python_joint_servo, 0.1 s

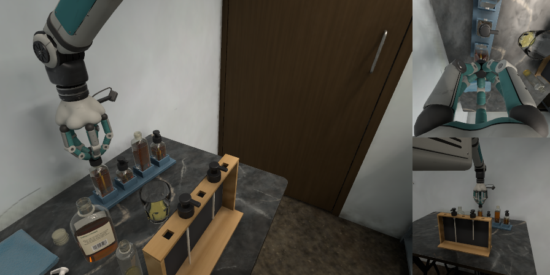R joints -12 77 48 0 55 -123, 754 145 175, 0 0 -100, -70 71 0, 17, tips 0 -16 146, 16 -4 146, 9 14 146, -10 14 146, -16 -5 146. Torso joints 863. Base. Camera 221 346 518, 53 -67 -53, -78 -62 0
arm.servo_j([-0.205, 1.352, 0.831, 0.001, 0.958, -2.141])
arm.gripper.move(0.017)
arm.move_thumb(0.000, -0.016, 0.146)
arm.move_index(0.016, -0.004, 0.146)
arm.move_middle(0.009, 0.014, 0.146)
arm.move_ring(-0.010, 0.014, 0.146)
arm.move_little(-0.016, -0.005, 0.146)
torso.move(0.863)
base.move(0.000, 0.000, 0.000)

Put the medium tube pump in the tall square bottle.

arm.servo_j([-0.203, 1.360, 0.828, 0.004, 0.945, -2.119])
arm.gripper.move(0.002)
arm.move_thumb(0.001, -0.010, 0.143)
arm.move_index(0.008, 0.001, 0.142)
arm.move_middle(0.002, 0.003, 0.140)
arm.move_ring(-0.006, 0.010, 0.143)
arm.move_little(-0.005, -0.004, 0.141)
